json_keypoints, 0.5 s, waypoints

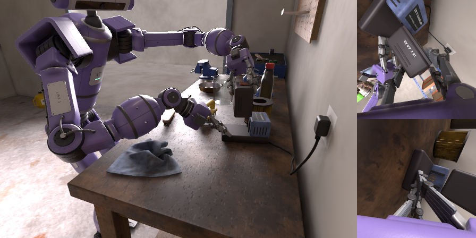R 685 -41 42, 73 40 -56, 49 27 83, 0. L 724 20 198, 20 -85 -49, 91 -3 42, 65. Camera 808 -778 424, -35 84 -42, 92 38 -2
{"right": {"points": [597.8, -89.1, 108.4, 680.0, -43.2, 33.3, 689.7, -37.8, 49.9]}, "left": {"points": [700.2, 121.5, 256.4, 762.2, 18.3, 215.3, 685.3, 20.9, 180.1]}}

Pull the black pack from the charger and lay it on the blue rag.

{"right": {"points": [599.1, -89.2, 117.3, 680.1, -44.4, 40.2, 690.4, -38.7, 57.0]}, "left": {"points": [700.0, 122.1, 264.4, 758.4, 18.7, 222.4, 688.6, 20.8, 190.2]}}
